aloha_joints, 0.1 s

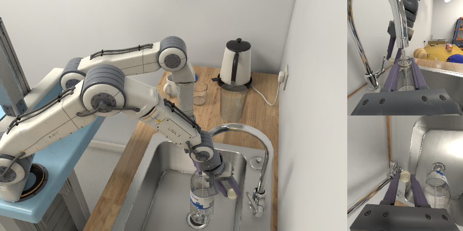R joints -19 50 90 1 15 -73, 837 10 1045, 40 14 -91, -92 0 -40, 30. L joints 15 70 109 103 90 1, 744 62 1070, 47 -88 0, -88 -47 0, 28. Torso joints 880. Camera 833 -587 1863, -21 73 -65, 97 25 -3
[0.255, 1.220, 1.902, 1.804, 1.569, 0.024, 0.34, -0.334, 0.866, 1.578, 0.018, 0.263, -1.282, 0.38, 0.880]

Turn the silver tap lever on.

[0.255, 1.220, 1.903, 1.804, 1.569, 0.023, 0.00, -0.330, 0.915, 1.542, 0.030, 0.250, -1.298, 0.26, 0.880]
